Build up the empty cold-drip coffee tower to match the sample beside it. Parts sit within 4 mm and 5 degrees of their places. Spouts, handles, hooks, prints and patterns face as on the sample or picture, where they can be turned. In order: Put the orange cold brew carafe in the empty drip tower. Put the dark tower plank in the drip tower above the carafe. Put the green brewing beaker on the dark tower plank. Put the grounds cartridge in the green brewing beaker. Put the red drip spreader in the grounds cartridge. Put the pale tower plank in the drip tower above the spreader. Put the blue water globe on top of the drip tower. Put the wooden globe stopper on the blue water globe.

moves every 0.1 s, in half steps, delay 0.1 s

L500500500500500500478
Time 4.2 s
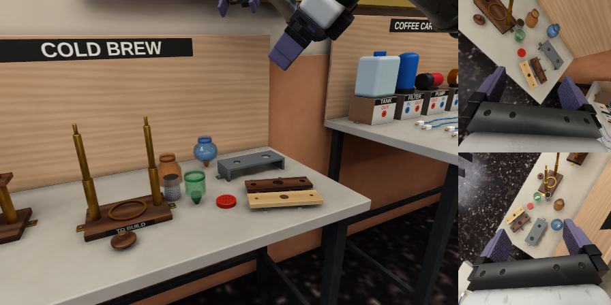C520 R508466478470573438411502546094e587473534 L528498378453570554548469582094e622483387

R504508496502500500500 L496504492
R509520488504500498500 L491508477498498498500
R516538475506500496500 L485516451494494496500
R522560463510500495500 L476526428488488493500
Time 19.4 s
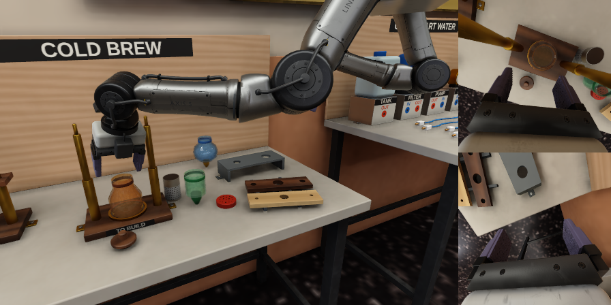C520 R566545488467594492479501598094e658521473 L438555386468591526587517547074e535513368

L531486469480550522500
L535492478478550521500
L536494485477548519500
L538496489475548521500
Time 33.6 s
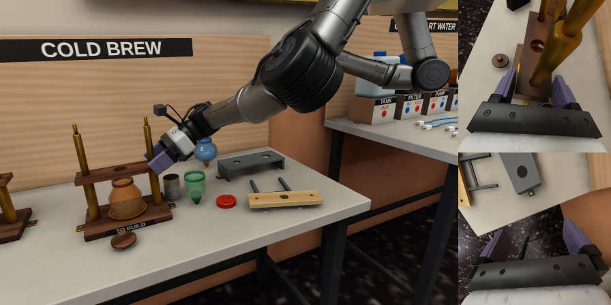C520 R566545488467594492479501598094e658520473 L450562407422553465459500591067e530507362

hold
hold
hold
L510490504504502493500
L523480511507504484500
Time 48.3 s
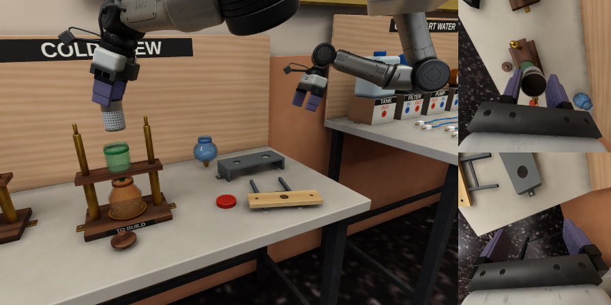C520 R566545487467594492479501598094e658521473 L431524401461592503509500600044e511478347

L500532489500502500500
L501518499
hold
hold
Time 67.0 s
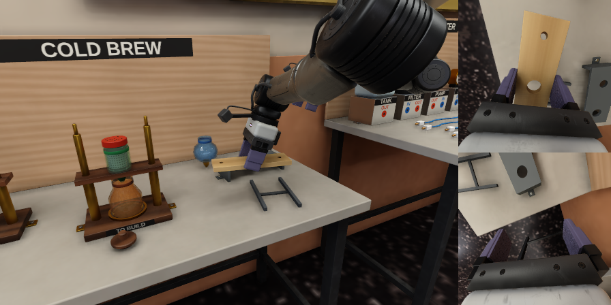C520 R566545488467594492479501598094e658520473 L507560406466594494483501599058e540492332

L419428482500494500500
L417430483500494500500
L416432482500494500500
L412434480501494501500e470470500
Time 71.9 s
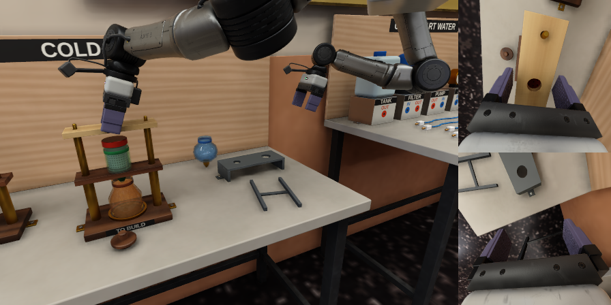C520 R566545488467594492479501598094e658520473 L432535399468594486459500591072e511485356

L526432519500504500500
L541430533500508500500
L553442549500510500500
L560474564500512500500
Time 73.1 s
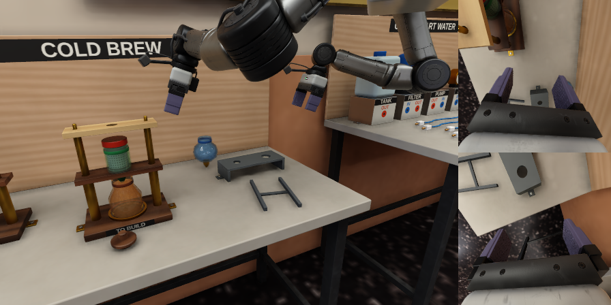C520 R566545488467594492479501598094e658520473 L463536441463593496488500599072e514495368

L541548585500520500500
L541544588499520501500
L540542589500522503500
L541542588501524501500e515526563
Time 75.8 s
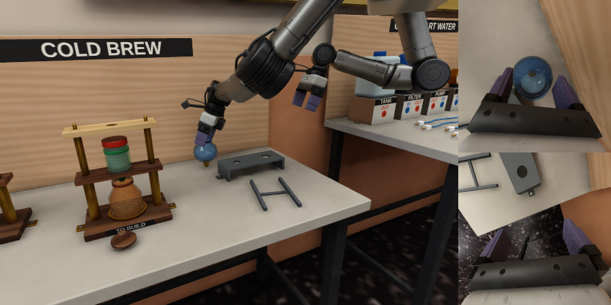C520 R566545488467594492479501598094e658520473 L476571480462592509525500597071e521506402

hold
hold
hold
hold
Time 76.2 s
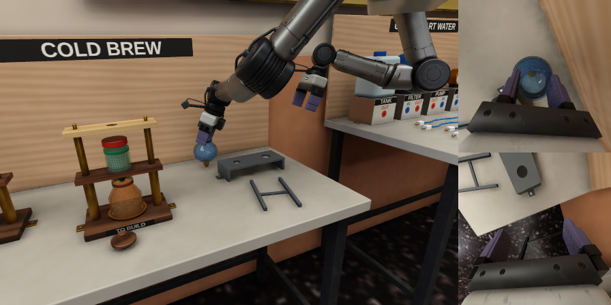C520 R566545488467594492479501598094e658520473 L476571480462592509525500597048e521506402

hold
L500484500
L497466497
L490440488500496500500
L484424474500492500500
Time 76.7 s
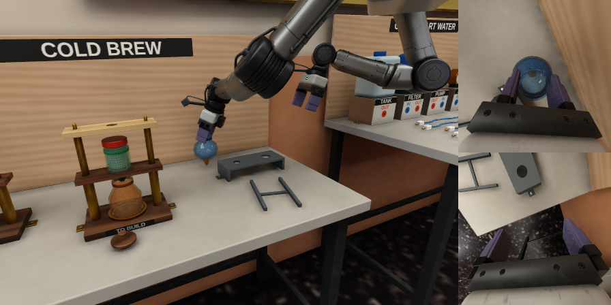C520 R566545488467594492479501598094e658520473 L476566480462592509525500597048e519505399

L470418456500488500500
L460422441500486500500
L454426429500486500500
L452432425500486500500
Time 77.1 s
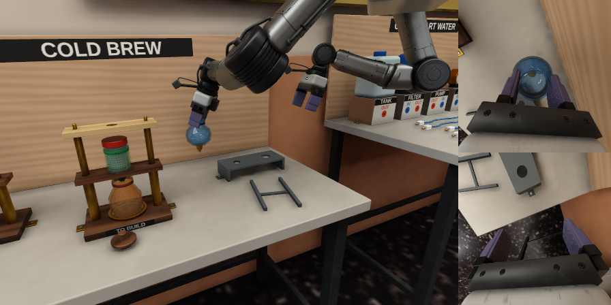C520 R566545488467594492479501598094e658520473 L469549470461592506516500599048e513500388

L452434428500484500500e484476447
L452432428500484500500
L454430427500484500500
L454428427500484500500
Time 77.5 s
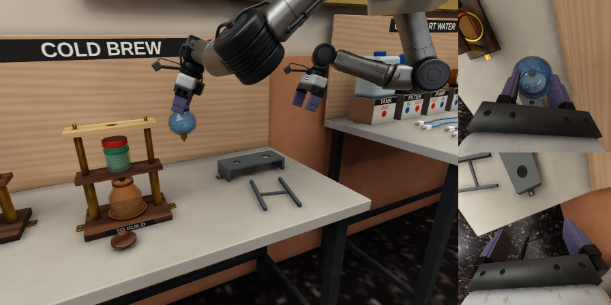C520 R566545488467594492479501598094e658521473 L459534454461592502505500600048e509493376

L456430427500482500500
L458430428499482501500
L459430426499480501500
L459432424500480500500
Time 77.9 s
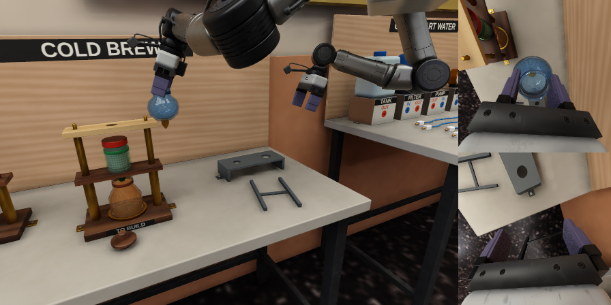C520 R566545488467594492479501598094e658521473 L449519438461592497491500600048e506485367

L459438418500480500500
L457444414499480499500
L460454408499478499500
L459466407500478500500
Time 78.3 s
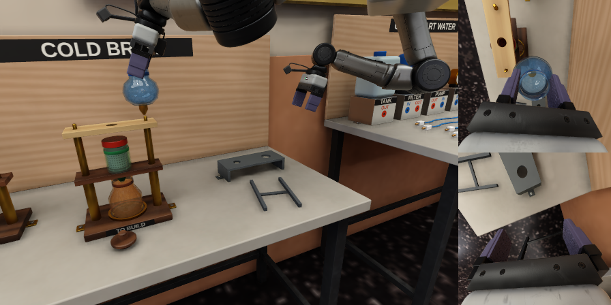C520 R566545488467594492479501598094e658521473 L442507422462592491478500598048e505479360

L464488409500478500500
L469504419499480501500
L480516446499486501500e511502483
L488518469500492500500
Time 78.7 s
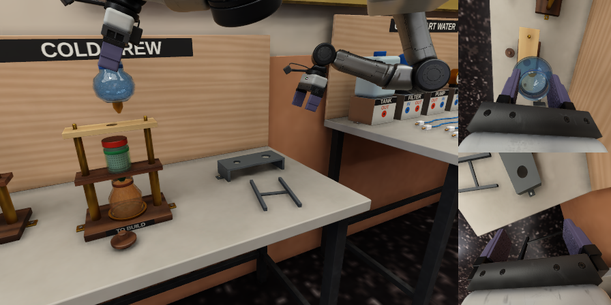C520 R566545487467594492479501598094e658521473 L434504403464592485463500593048e507474352

L495514487500496500500
hold
hold
hold
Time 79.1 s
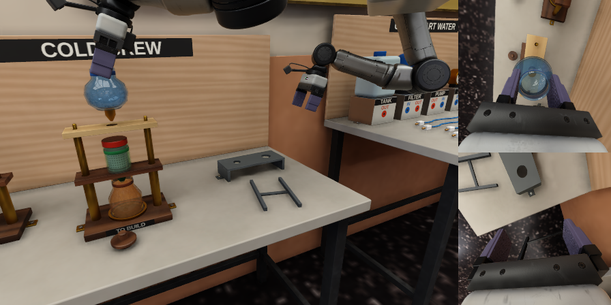C520 R566545488467594492479501598094e658521473 L432507399464592484459500591048e508475351

hold
L499508501
L497518500503500500500
L497526500
L499526499
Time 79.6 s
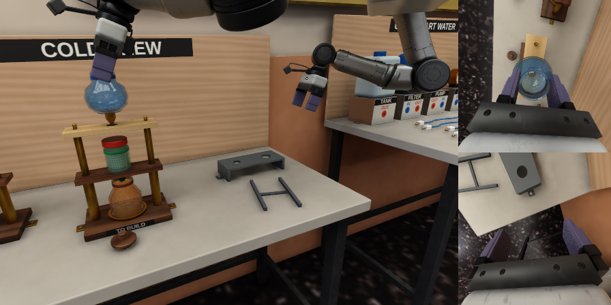C520 R566545488467594492479501598094e658521473 L432509399464592485459499591048e508476351

L500526500
L500524500
L500518500
L500512500
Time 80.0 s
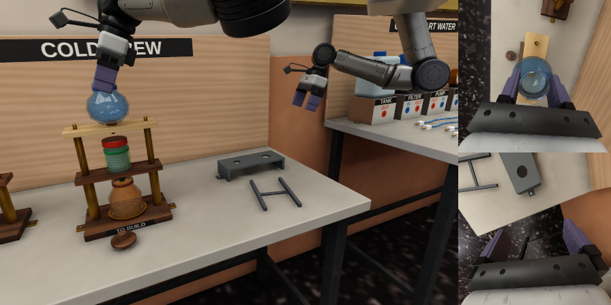C520 R566545488467594492479501598094e658521473 L432515399464592485459499591048e509478351

L500506500
L500502500
hold
hold
L500500500500500500515
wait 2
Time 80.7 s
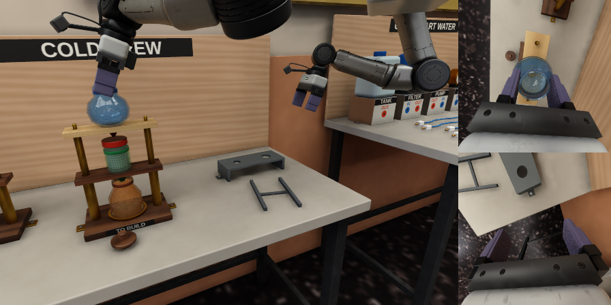C520 R566545488467594492479501598094e658521473 L432516399464592485459499591048e509479352

hold
hold
hold
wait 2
L504488501
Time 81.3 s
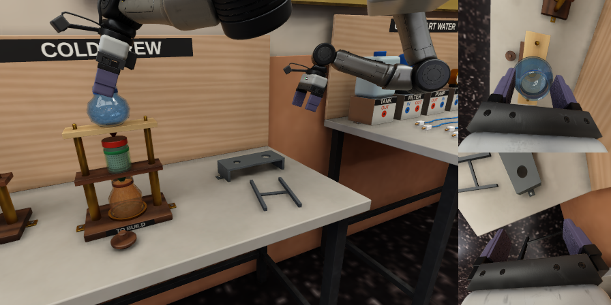C520 R566545488467594492479501598094e658521473 L432516399464592485459499591063e509479352

L513472501
L529456492
L547452479
L565472459
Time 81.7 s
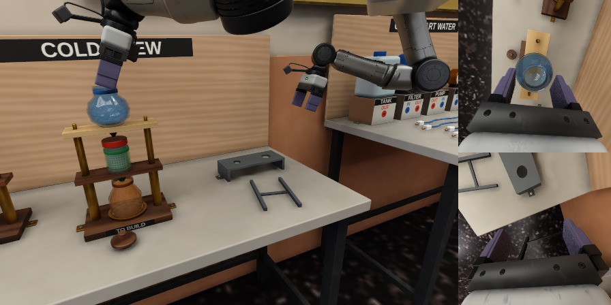C520 R566545488467594492479501598094e658521473 L435511398464592485459499591063e510477349

L573500445
L566534438499498499500
L552558442
L532580451
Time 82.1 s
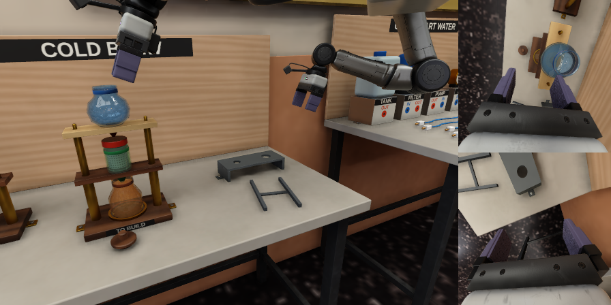C520 R566545487467594492479501598094e658521473 L449510388464592484459500591063e519471333

L517592458
L503598467
L494600478500498500500
L487602485
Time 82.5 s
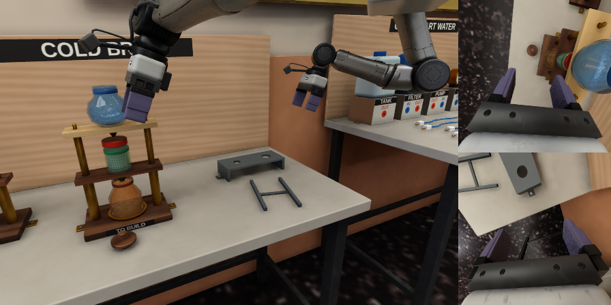C520 R566545487467594492479501598094e658521473 L453531378465592484458500591063e526474329

L481600491
L478600491e503558541
L477600492
L477602492
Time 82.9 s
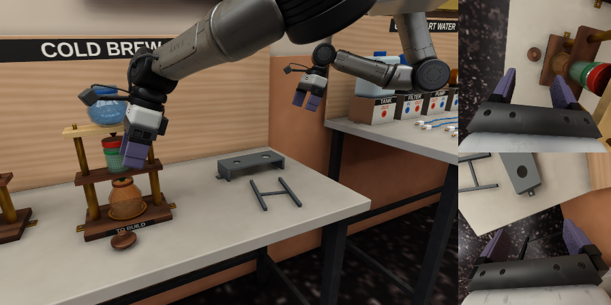C520 R566545487467594492479501598094e658521473 L449553375465592484458500591063e526486337

L476598494
L477590492
L480578492
L484556493
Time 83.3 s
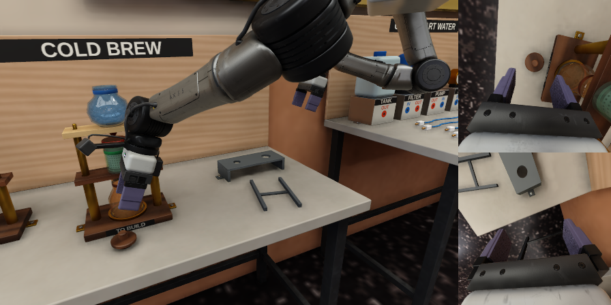C520 R566545488467594492479501598094e658521473 L444574374465592484458500591063e525495349

L487534496
L491514497
hold
hold
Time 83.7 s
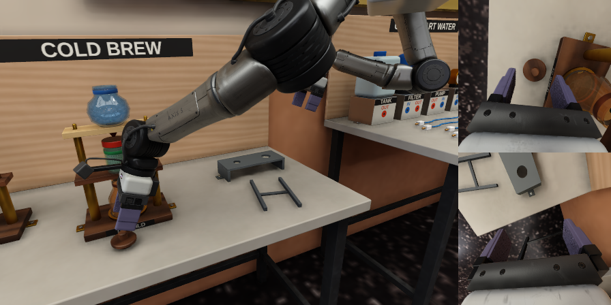C520 R566545488467594492479501598094e658521473 L442581373465592484458500591063e524497353

hold
hold
L496510499500498500476
L491520497
L487532499
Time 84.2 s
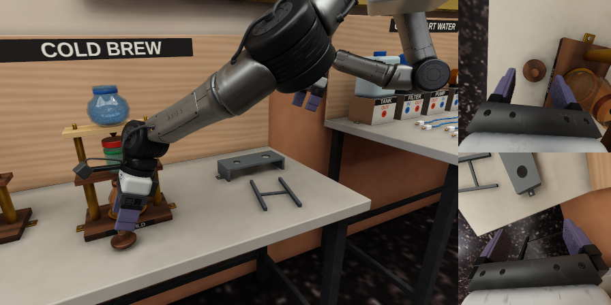C520 R566545487467594492479501598094e658521473 L442581373465592483457500590063e523497354

L486538498
L487532496
L491522495
L496510496
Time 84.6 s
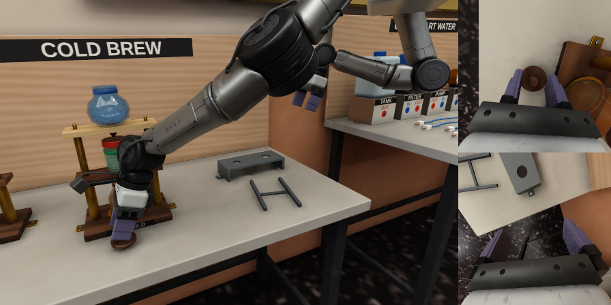C520 R566545488467594492479501598094e658521473 L439588372465592483457500590039e520500363

L499504499
hold
hold
L500500500500500500460
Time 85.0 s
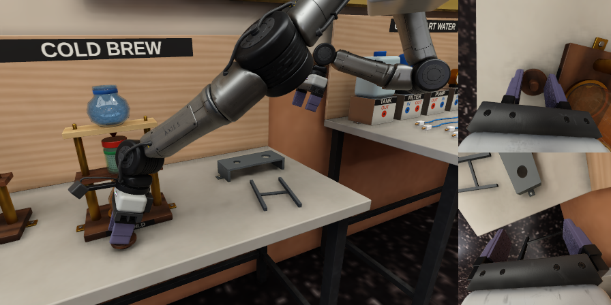C520 R566545488467594492479501598094e658521473 L438590372465592483457500590039e520500365

hold
hold
hold
hold
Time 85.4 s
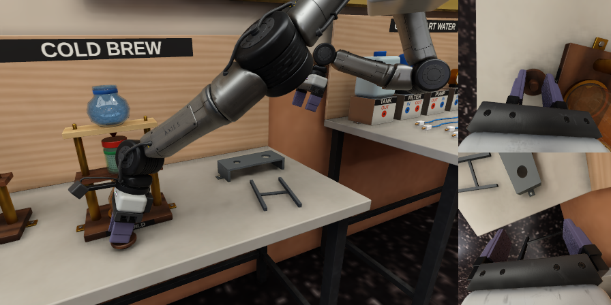C520 R566545488467594492479501598094e658521473 L438590372465592483457500590026e520500365

hold
hold
hold
L500484500
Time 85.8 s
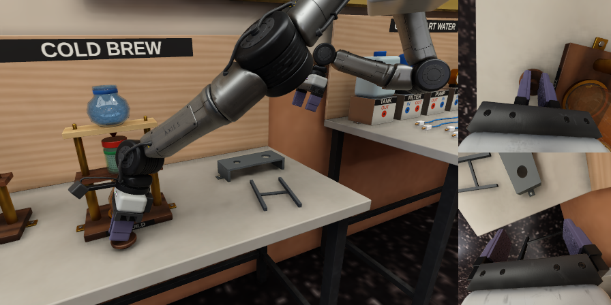C520 R566545488467594492479501598094e658521473 L438590372465592483457500590016e520500365

L500464500
L503438497
L508418497
L511402497500502500500
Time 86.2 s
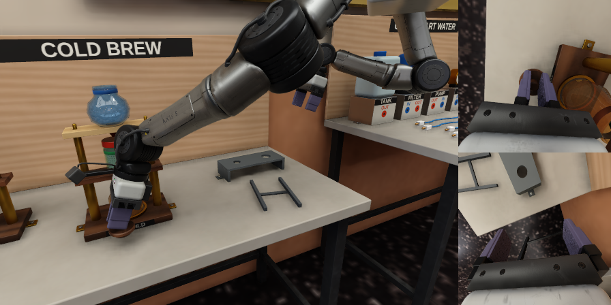C520 R566545488467594492479501598094e658521473 L439580372465592483457500590016e521497357

L514396497
L514392497
L513390498
L510390501
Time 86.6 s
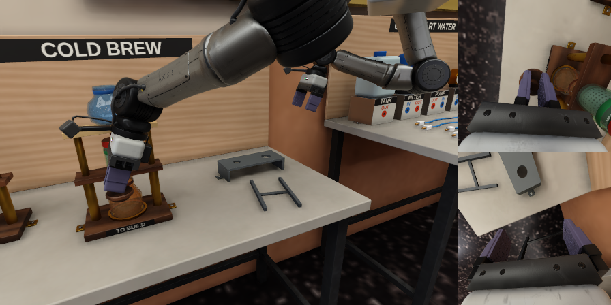C520 R566545488467594492479501598094e658521473 L442557371464592483458500591016e524487341

L506392503
L500390506
L496390510
L493392516
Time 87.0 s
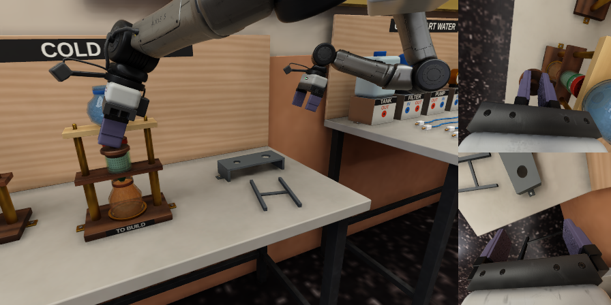C520 R566545488467594492479501598094e658521473 L443531372464592483458500591016e523473331

L489394523
L484396532500502500500
L480402542
L472418559
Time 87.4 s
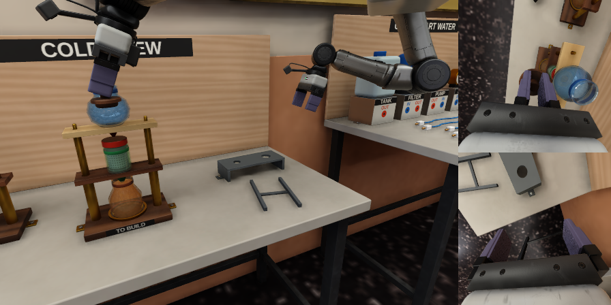C520 R566545488467594492479501598094e658521473 L440511377464592484458500591016e520469331

L466436572
L465470579
L469500575500502500500
L479520555
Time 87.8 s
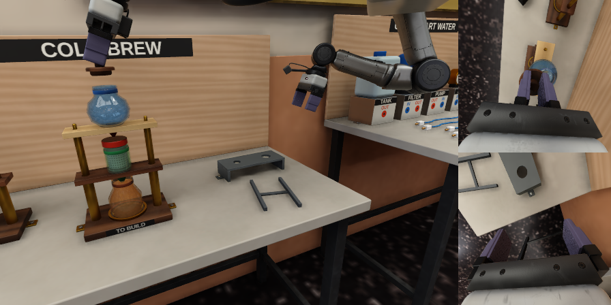C520 R566545488467594492479501598094e658521473 L433501395465592484459500591016e508472347

L490524529500500500500
L496516510
hold
hold
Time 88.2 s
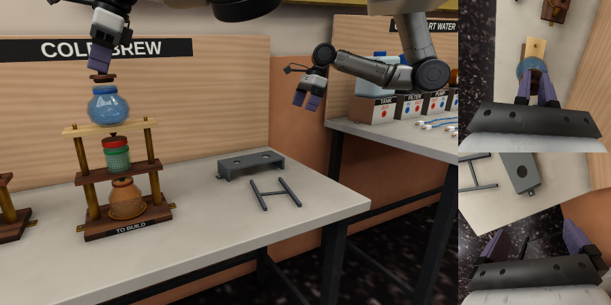C520 R566545488467594492479501598094e658521473 L431504398465592484459500591016e507473351

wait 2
L499506499
L497514500
L499516501501500499500
L500514500
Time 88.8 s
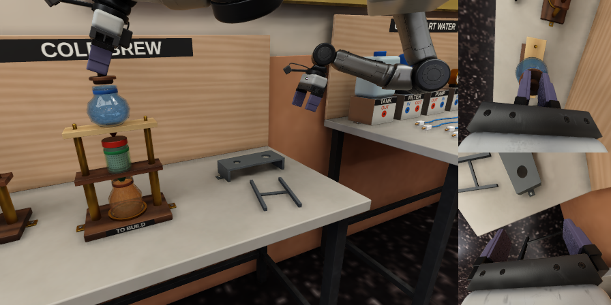C520 R566545488467594492479501598094e658521473 L431506398465592484459500591016e507474351

L500512497
L500514500
L500516500
L500520500
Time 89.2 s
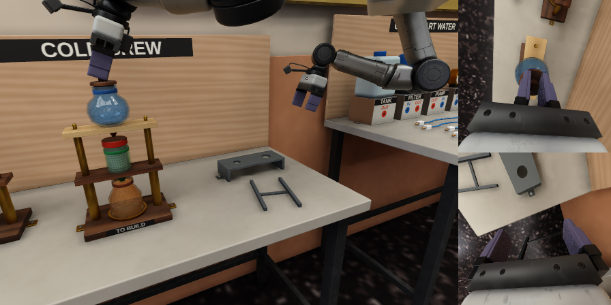C520 R566545487467594492479501598094e658521473 L431508398465592484459500591016e507475351

L500520500
L501524501
L503520500
L503514500
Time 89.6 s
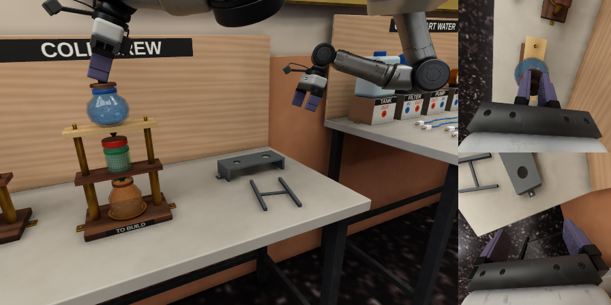C520 R565545487466594492479501598094e658520473 L430509398465592484459500591016e507475351

L503508500
L503504500
hold
L500502500
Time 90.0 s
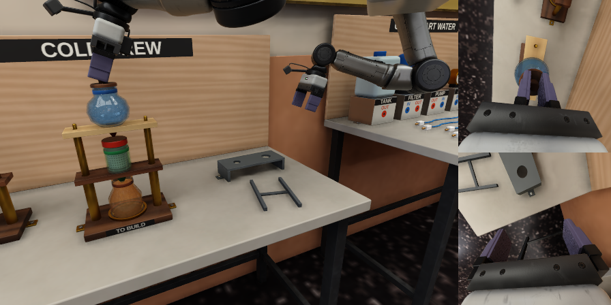C520 R566545488467594492479501598094e658521473 L431509398465592484459500591016e507475351

hold
hold
L500502500500500500516
hold
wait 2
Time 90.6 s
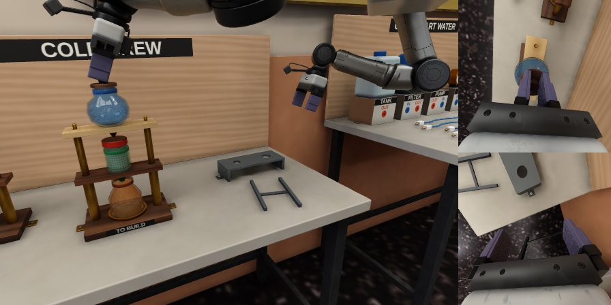C520 R566545488467594492479501598094e658521473 L431509398465592484459500591025e507475351

hold
hold
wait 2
L511492502500500500540
L524480503500500500540
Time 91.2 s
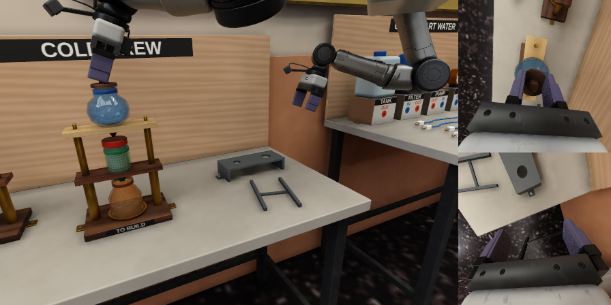C520 R566545488467594492479501598094e658521473 L431509398465592484459500591032e507475351

L547474503500500500540e515498475
L568472500500500500540e524498462
L588474494500500500540
L599474488500500500540
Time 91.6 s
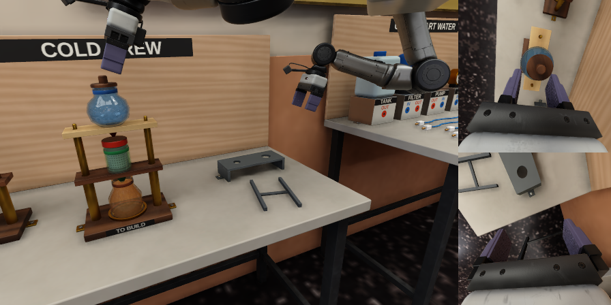C520 R566545488467594492479501598094e658521473 L443503399465592485459499591054e512474343

L601478482499500499535
L600482478
L593486483
L583488487
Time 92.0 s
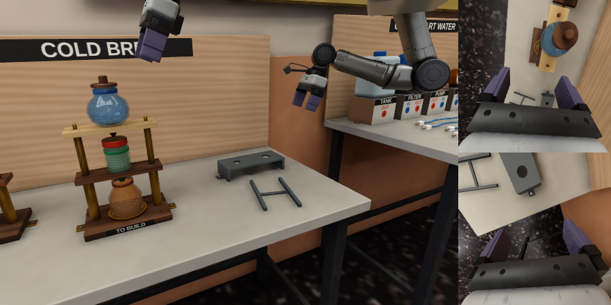C520 R566545488467594492479501598094e658521473 L464499395465592484459500591090e520468330

L559490492
L537492496
L518496498
hold
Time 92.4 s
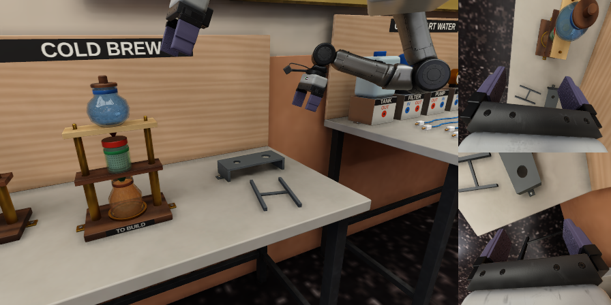C520 R566545488467594492479501598094e658520473 L475497394465592484459500591094e523464326

hold
hold
hold
hold
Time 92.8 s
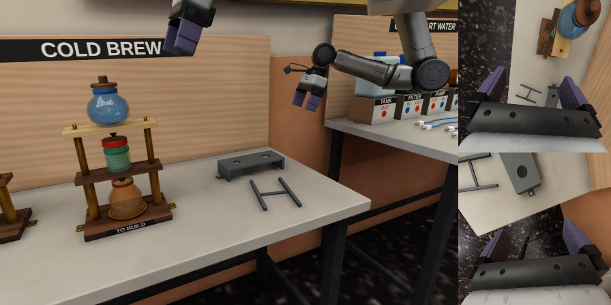C520 R566545488467594492479501598094e658520473 L475497394465592484459500591094e523464326

hold
hold
hold
hold
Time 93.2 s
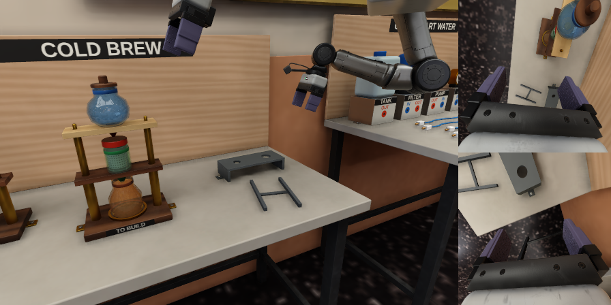C520 R566545488467594492479501598094e658520473 L475497394465592484459500591094e523464326

done
